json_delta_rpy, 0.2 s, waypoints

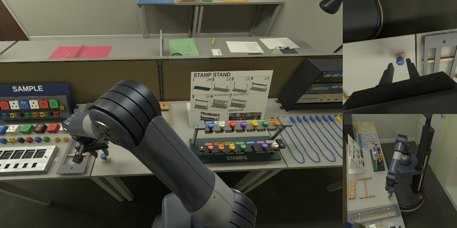R 337 446 82, 0 0 -100, -16 99 0, 36. Head -3 50. Camera 18 151 717, 64 -3 -77, -5 -100 0

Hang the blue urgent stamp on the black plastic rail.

{"arm": {"position": {"x": 0.7, "y": -0.3, "z": -11.7}}, "head": {"pan": -0.1, "tilt": 0.0}}
